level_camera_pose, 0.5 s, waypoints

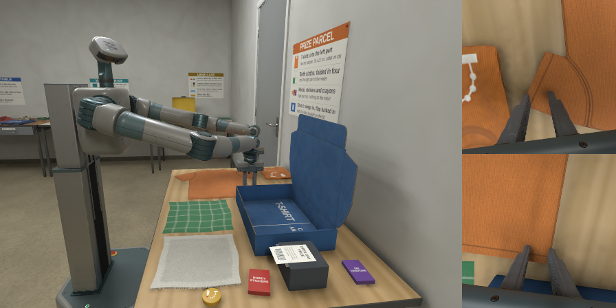R 99 523 1207, 0 100 0, 99 0 13, 34. L 142 523 1525, 0 100 0, -99 0 -13, 34. Base. Camera 1302, 0 26 97, 100 -1 0
R525631552500600500599500513034 L536631631500600500401500487034 B500500500

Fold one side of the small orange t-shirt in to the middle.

R525632552500600500599500514034 L535632632
